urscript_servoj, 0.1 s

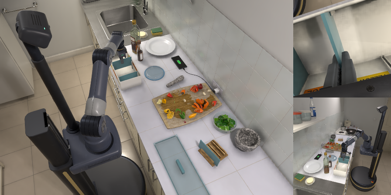R joints -61 65 35 -1 79 60, 380 562 102, 1 0 -100, -1 100 0, 3. Torso joints 580. Base. Camera 117 -714 1226, 21 60 -77, 93 -37 -4
servoj([-1.0567, 1.1384, 0.6096, -0.0090, 1.3863, 1.0444])
rq_move(248)
set_torso([0.580])
set_base([0.000, 0.000, 0.0000])

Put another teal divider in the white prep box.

servoj([-1.0566, 1.1658, 0.6293, -0.0051, 1.3372, 1.0397])
rq_move(255)
set_base([0.000, 0.000, 0.0002])
